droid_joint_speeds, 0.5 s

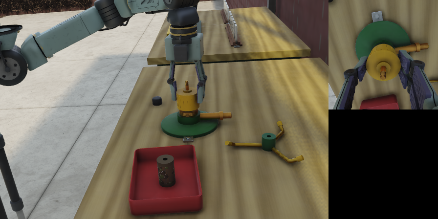R joints -1 109 84 79 72 99 -136, 655 -374 88, 0 0 -100, 82 -57 0, 55. Torso joints 547. Base. Camera 339 -1166 431, 28 87 -41, 94 -34 -8

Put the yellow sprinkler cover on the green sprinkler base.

[-0.01, -0.03, 0.02, 0.03, 0.02, -0.03, -0.01, 0.64, 0.000, 0.000, 0.000, 0.000]
